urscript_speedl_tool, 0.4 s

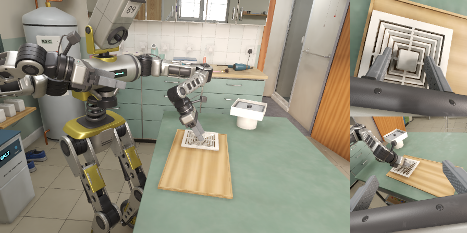R -166 171 665, 84 31 44, 47 0 -89, 110. L 130 457 895, 54 84 -8, -16 0 -99, 56. Base. Camera 1334, 2 39 92, 100 -4 0

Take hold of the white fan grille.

speedl(in_tool([0.000, 0.000, 0.000, 0.00, 0.00, 0.00]), a=5) # right
rq_move(0) # right
speedl(in_tool([-0.002, 0.001, 0.001, 0.00, 0.00, 0.00]), a=5) # left
rq_move(218) # left
set_base([0.000, 0.000, 0.000])
